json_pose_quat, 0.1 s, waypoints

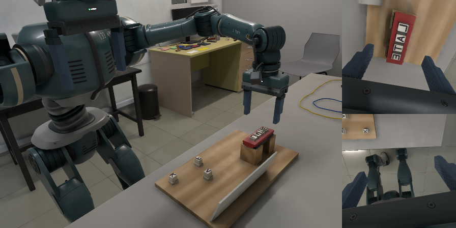R 381 -169 1154, 0 0 -100, 0 -100 0, 110. L 579 209 950, 0 0 -100, -98 21 0, 80. Base. Camera 754 -432 1266, -56 71 -43, 81 59 -7
{"right": {"position": [0.381, -0.169, 1.154], "rotation": [0.000, -1.000, 0.000, 0.000], "gripper": 0.110}, "left": {"position": [0.579, 0.209, 0.950], "rotation": [0.001, -0.630, 0.777, -0.001], "gripper": 0.080}, "base": [0.000, 0.000, 0.000]}

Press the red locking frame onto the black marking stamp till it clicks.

{"left": {"position": [0.579, 0.209, 0.963], "rotation": [0.000, -0.630, 0.777, -0.001]}, "base": [-0.001, 0.001, 0.000]}
